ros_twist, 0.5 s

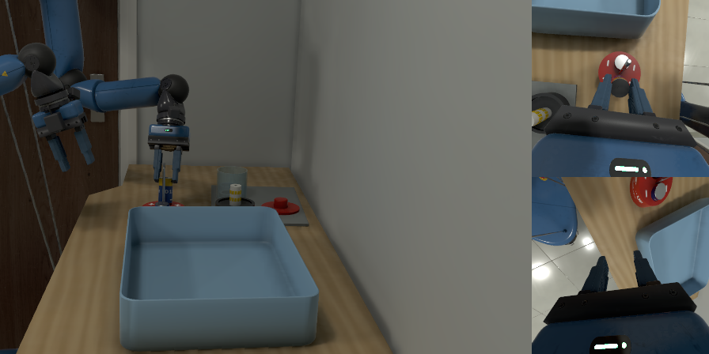R 349 -117 183, 32 12 -94, 90 27 34, 46. L 467 70 120, 17 -50 -85, -95 -33 1, 32. Base. Camera 1175 -1358 561, -30 92 -26, 95 32 5

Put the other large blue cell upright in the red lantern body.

right_twist: {linear: {x: 0.000, y: 0.000, z: 0.000}, angular: {x: 0.00, y: 0.00, z: 0.00}}
right_gripper: {position: 0.046}
left_twist: {linear: {x: 0.004, y: -0.013, z: -0.014}, angular: {x: 0.26, y: 0.08, z: 0.00}}
left_gripper: {position: 0.020}
cmd_vel: {linear: {x: 0.000, y: 0.000}, angular: {z: 0.000}}
